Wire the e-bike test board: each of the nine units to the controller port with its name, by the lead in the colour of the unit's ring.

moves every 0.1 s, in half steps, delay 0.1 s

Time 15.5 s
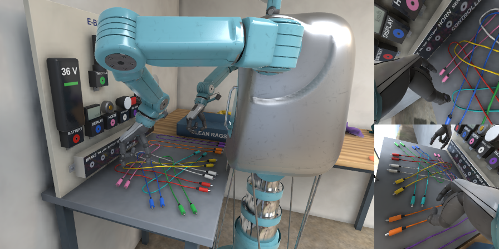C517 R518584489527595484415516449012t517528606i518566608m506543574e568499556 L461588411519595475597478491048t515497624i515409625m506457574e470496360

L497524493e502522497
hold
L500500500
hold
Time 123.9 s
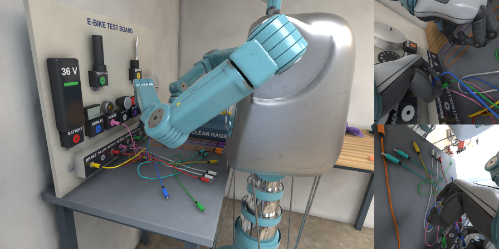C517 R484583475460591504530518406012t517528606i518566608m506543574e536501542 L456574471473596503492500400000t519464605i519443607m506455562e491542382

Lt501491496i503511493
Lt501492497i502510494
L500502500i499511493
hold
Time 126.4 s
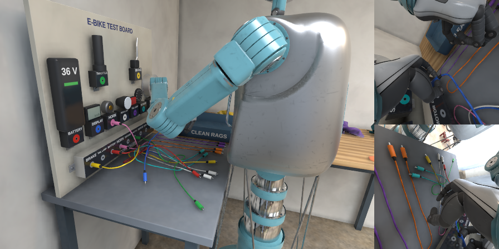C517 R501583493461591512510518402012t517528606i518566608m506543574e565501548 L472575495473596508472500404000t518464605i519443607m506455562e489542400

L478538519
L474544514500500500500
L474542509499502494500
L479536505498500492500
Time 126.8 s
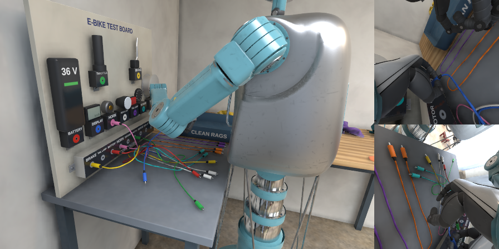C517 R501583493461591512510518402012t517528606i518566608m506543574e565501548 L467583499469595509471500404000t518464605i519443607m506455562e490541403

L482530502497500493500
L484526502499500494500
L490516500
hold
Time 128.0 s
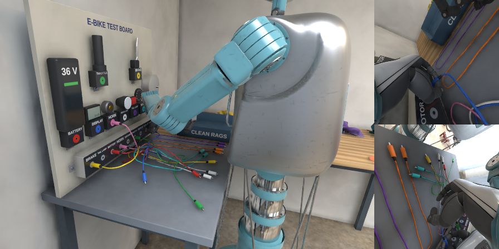C517 R501583493461591512510518402012t517528606i518566608m506543574e565501548 L463590499473596508471500404002t518466606i519444607m506454561e490540406

L499500502
L496502502
L494502505
L492504504
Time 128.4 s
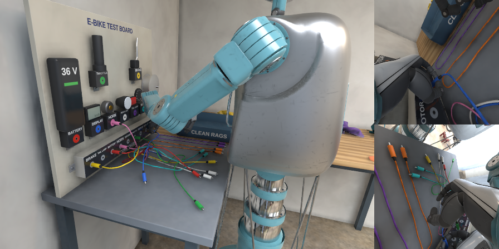C517 R501583493461591512510518402012t517528606i518566608m506543574e565501548 L463590499473596508471500404001t518466607i519444607m506455562e490540406

L492504504t502489495i503511492
L492502504t502487494i503513491
L491500503t502484492i503515489
L491500503t503482491i504517487
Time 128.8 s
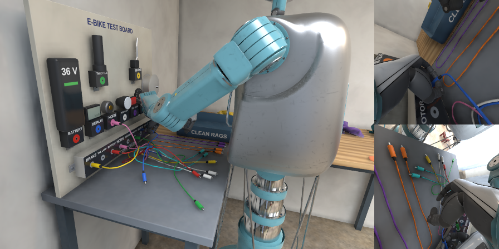C517 R501583493461591512510518402012t517528606i518566608m506543574e565501548 L461590500473596508471500404001t518465606i519444607m506455562e490539408

L492500504498500499500t503480489i504518485
L493496503t503479488i504520483
L490492500500500500500
L488490499
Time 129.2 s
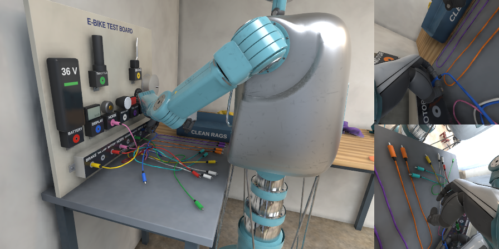C517 R501583493461591512510518402012t517528606i518566608m506543574e565501548 L460590500474596508471500404000t518464605i519443607m506455562e490537409

L490490500
L490490500
hold
hold
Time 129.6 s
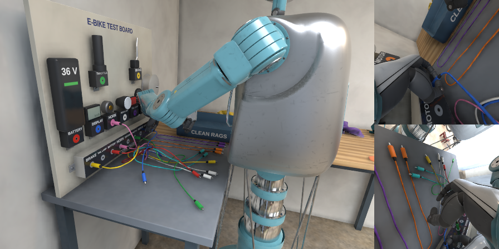C517 R501583493461591512510518402012t517528606i518566608m506543574e565501548 L460589500474596508470500405000t519464605i519443607m506455562e490537409

hold
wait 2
L492496502
L490498500
L487498501
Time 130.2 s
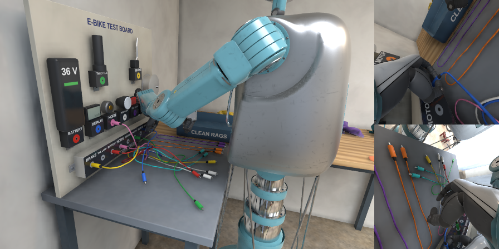C517 R501583493461591512510518402012t517528606i518566608m506543574e565501548 L459589501474596508470500405000t519464605i519443607m506455562e490537410

L484496502e491488503
L477494501e488482504
L473494501e487482505
L473494501t501479486i504520485
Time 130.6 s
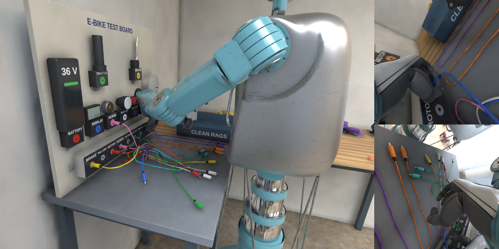C517 R501583493461591512510518402012t517528606i518566608m506543574e565501548 L459589501475596508470500405000t520464605i519443607m506455562e488535410

L479496498
hold
hold
L491498499
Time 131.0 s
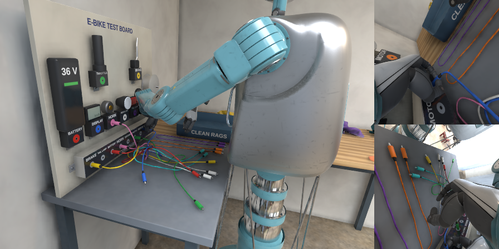C517 R501583493461591512510518402012t517528606i518566608m506543574e565501548 L458589501474596508470500405000t520464605i519443608m506455562e488534410

L500500500
L504500501
L504502501
L502500501
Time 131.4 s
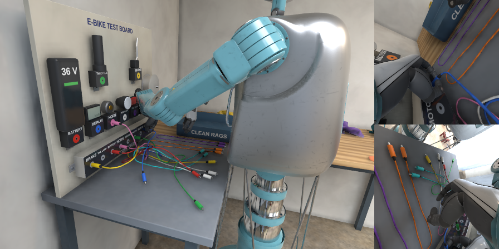C517 R501583493461591512510518402012t517528606i518566608m506543574e565501548 L458589501474596508471500404000t519464605i519443608m506455562e488535409

Lt502484490i504516489
L499500502t501494497i501506497
Lt500501500i500499500
Lt500501500
Lt500502500i500498500
Lt500502501i500498500
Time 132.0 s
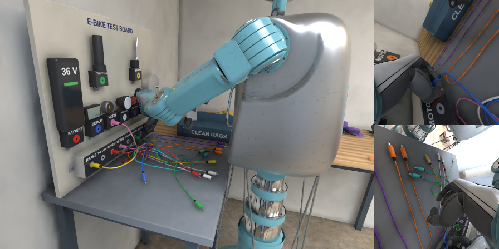C517 R501583493461591512510518402012t517528606i518566608m506543574e565501548 L458589501474596508471500404003t519467606i518441608m506455562e488535410

Lt500506501i500493499m500501502
Lt499508501i499493500m500501506
Lt498508500i499495500
Lt498502500m500500506
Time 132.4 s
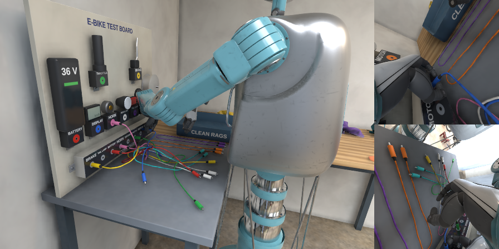C517 R501583493461591512510518402012t517528606i518566608m506543574e565501548 L458589501474596508471500404013t518474607i518434608m506456567e488535410

R502500501500502500500 L501496498t500498500m500500506
R507498507500514493500 L511482495t500497500m500500505
R513496516500526486500 L523468491500502500500m500500504
R521494519500530483500 L539458488500510500500
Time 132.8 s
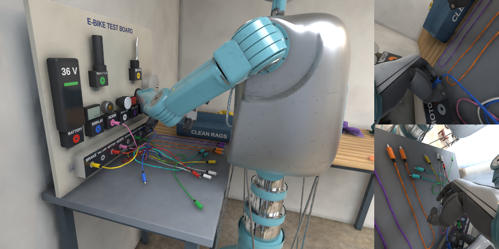C517 R503583495467593516502517402012t517528606i518566608m506543574e566500549 L460586500474596508470500405012t517472606i517434608m506456573e487536407

R524494518500532483500 L549458485497520501500
R526496518498534482500 L553468483494528501500
R529498517498534482500 L553478483494534501500
R532500517496532481500e520488509 L552484484496538499500
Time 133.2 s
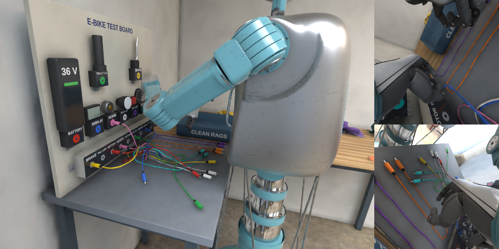C517 R509582499484597521480518404012t517528606i518566608m506543574e569498551 L471579497474596511453497412012t517472606i517434608m506456574e485537403

R535500516495532482500e525490510 L549486485496540499500
R539500517494534484500e529492510 L547490484496538502500
R543500515494534484500 L548492487496538502500
R545502511492532483500 L546494485496538502500
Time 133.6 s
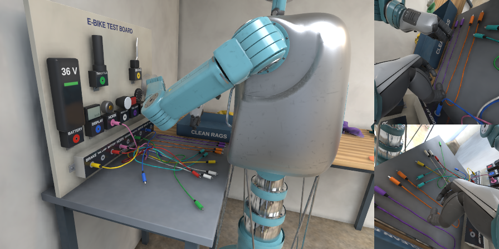C517 R518582502502598518459517410012t517528606i518566608m506543574e575496553 L482576494477596515430494429012t517472606i517434608m506456574e485536402

R548504511491532484500 L543494486496538502500t500503500i500497500
R553506512491532484500 L543498486496538502500t499509502i499492500
R555504511488532485500 L542500488496538502500t498514503i498487502
R552504509490530486500 L539502488495538504500t497516510i498484511
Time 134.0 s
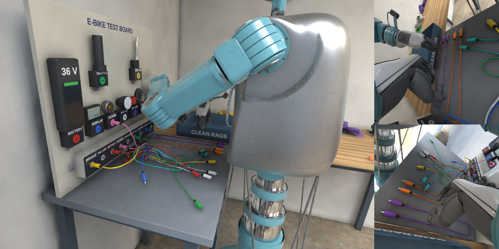C517 R531583505518598508439517423012t517528606i518566608m506543574e586497555 L492576491480596519411490455027t516483609i516424610m506456574e485535403

R544506506492524490500 L538506487497538505500t499515514i499485517
R527504504495514494500 L536508486498538503500t501512513i500491513
L535510488498538503500t503507508i500495506
L534510489498538503500t501502503
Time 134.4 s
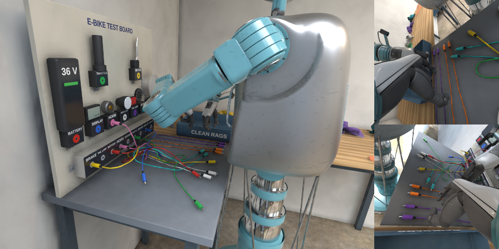C517 R536583505522598503433517428012t517528606i518566608m506543574e593497556 L499577488482596523403487478048t516497623i515411625m506456574e486535406

L534512489498538503500t499500501
L531516490498538503500
L531518490499538504500
L528522490499538504500
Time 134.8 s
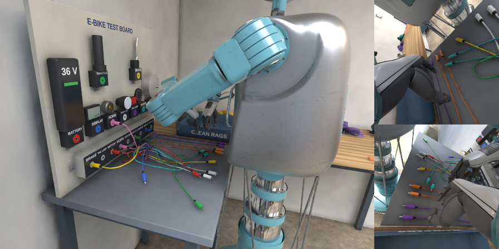C517 R536583505522598503433517428012t517528606i518566608m506543574e593497556 L506580486486595526401484506048t515496624i515409625m506456574e487535409

L527524489499538504500
L526524491499538504500e504492515
L526526491501538506500e497480515
L523528491501536506500e493474517
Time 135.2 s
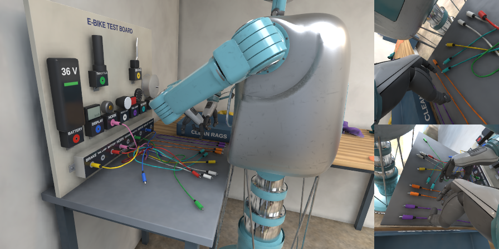C517 R536583505522598503433517428012t517528606i518566608m506543574e592497556 L512586484491595530408481534048t515497624i515409625m506456574e488533412

R501500498 L520530492501536506500e495474518
L517528492501532503500e499480519
R500500500 L513522495501526503500e504490515
L508514496502516501500e504498508
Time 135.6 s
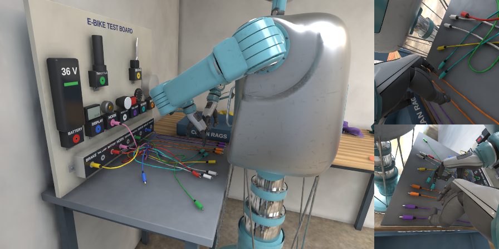C517 R536583505522598503433517428012t517528606i518566608m506543574e592497556 L516591483495595532419478554048t515497624i515409625m506456574e488529416

hold
L500500500
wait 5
L499500502
hold
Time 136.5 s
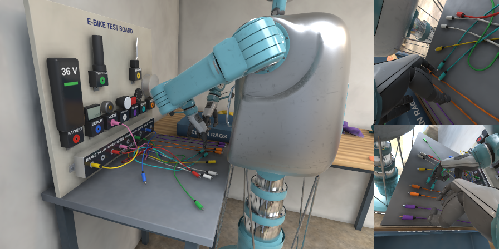C517 R536583505522598503433517428012t517528606i518566608m506543574e592497556 L516592483496594533420477556048t515497624i515409625m506456574e488529416

hold
hold
L501518498
L501534496497500501500
L501536496
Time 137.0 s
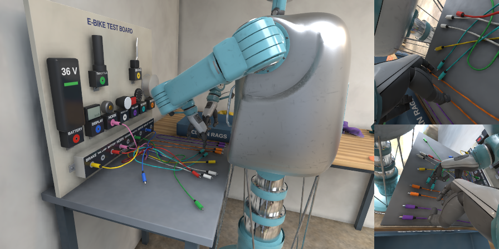C517 R536583505522598503433517428012t517528606i518566608m506543574e592497556 L516595483496594533420477556048t515497624i515409625m506456574e490530416

L498526499
L491516506
L485504512
L485492512501500498500
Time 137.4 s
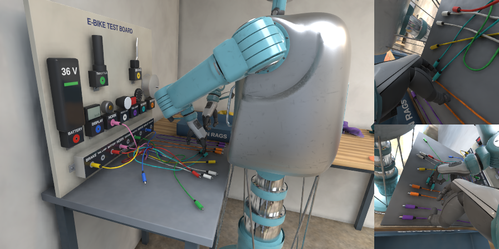C517 R536583505522598503433517428012t517528606i518566608m506543574e592497556 L515599483496595532420478556049t515497624i515409625m506456574e492531418

L492484509501500496500t500500499i500502497
L509484504497500483500t500495494i500508489
L526488498493502471500t501489486i501512483
L531494497495502468500t500489484i501511486
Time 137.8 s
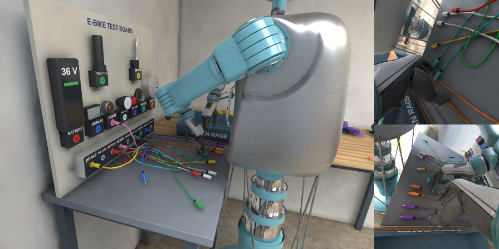C517 R536583505522598503433517428012t517528606i518566608m506543574e592497556 L516596484504595530419486557041t516493621i515416619m506456574e493531419

L526496498496500473500t501490488i502510493
L514498500498500484500t501489494i501510498
Lt501491498i501506500
Lt501493499i501506499
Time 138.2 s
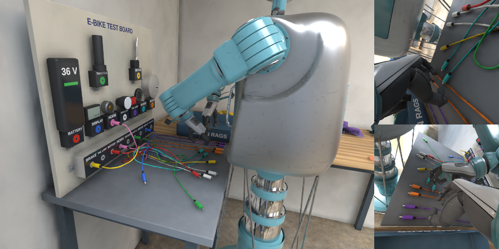C517 R536583505522598503433517428012t517528606i518566608m506543574e592497556 L521596484520594528418500557020t517479607i517430608m506456574e495532420

Lt499501499i500502499
Lt500495498i502510496m500500498
Lt500501500i500501500m500501500
Lt501498500m500500501
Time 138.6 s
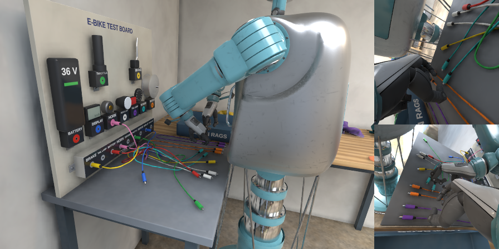C517 R536583505522598503433517428012t517528606i518566608m506543574e592497556 L521596484520594528418500557012t517474606i518437606m506456573e495532420

Li499497502m500500501
L498500499t501502506i499496506
L496500499501498498500t501512515i498486515
L494498498t498521517i498481516
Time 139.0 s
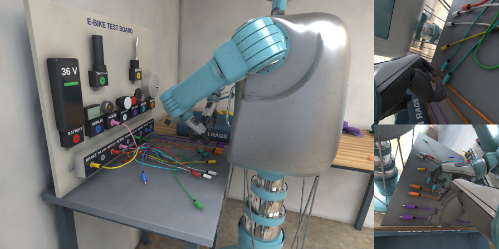C517 R536583505522598503433517428012t517528606i518566608m506543574e592497556 L520596484520594529418500557019t518477613i516429615m506457574e495532420

L493498500501498498500t499519511i499481510e488490497
L493496500504498498500i500488504e485490494
L491498499504496498500t499505501e487494491
L491498499504496498500e490498490
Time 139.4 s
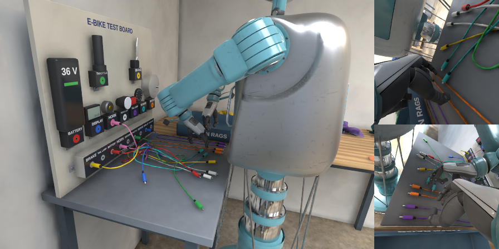C517 R536583505522598503433517428012t517528606i518566608m506543574e592497556 L519595484521593531417500556047t517495624i515410625m506457574e492531418

L491498499504496498500
L491498499t499501500
L491498499502498497500
L493498500502498497500
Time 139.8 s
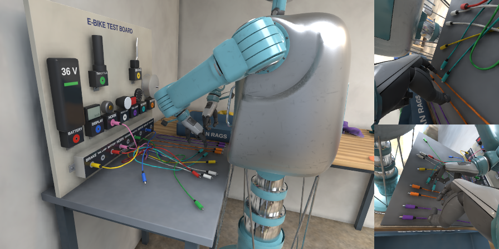C517 R536583505522598503433517428012t517528606i518566608m506543574e592497556 L517595484521592533416500554049t515497624i515409626m506457574e491531417

L493498500503496499500
L494498501503498499500
L496500499501498498500
L498512499
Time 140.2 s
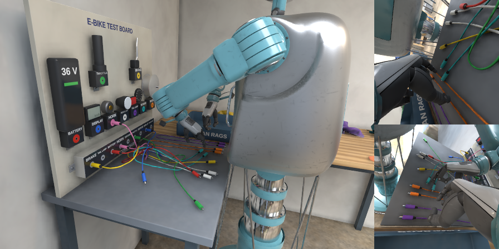C517 R536583505522598503433517428012t517528606i518566608m506543574e592497556 L516594484522591535415500552049t515497624i515409626m506457574e490532416

L498524499
L500528500
L500524500
L500520500
